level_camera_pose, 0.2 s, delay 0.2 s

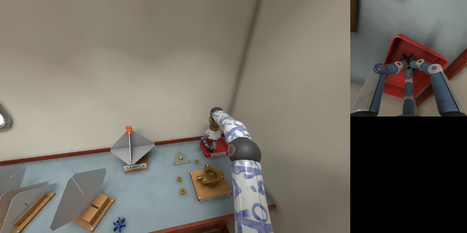R 233 628 624, 1 100 0, -12 0 99, 8, tips 0 -12 145, 11 6 146, -10 6 146. Base. Camera 669, 0 54 84, 100 0 0
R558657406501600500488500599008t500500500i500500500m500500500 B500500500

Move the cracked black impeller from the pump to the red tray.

R558657406501600500488500599017t500494500i505502500m495503500
